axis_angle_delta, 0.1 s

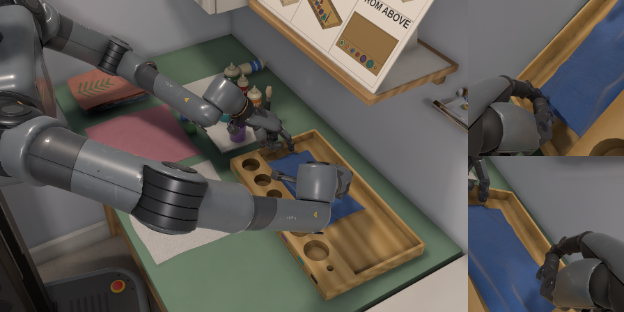R 678 -201 82, 9 9 -99, 74 66 13, 0, tips 35 77 94, 30 110 120, 6 41 65, -13 38 59. L 615 40 35, 3 0 -100, -100 5 -3, 0, tips 35 -77 94, 30 -110 120, 6 -40 65, -13 -38 60. Camera 261 -930 991, 19 70 -69, 96 -27 -1

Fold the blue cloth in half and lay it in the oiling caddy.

right position: -0.3 1.0 -0.4; rotation: -0.19 0.22 0.96 6.3; thumb: 0.0 0.0 0.0; index: 0.0 0.0 0.0; middle: 0.0 -0.1 0.0; ring: 0.0 0.0 0.0
left position: 0.1 0.0 -0.4; rotation: -0.90 -0.43 -0.01 0.1; thumb: 0.0 0.0 0.1; index: 0.0 0.1 0.0; middle: 0.0 0.1 0.0; ring: 0.0 0.1 0.0
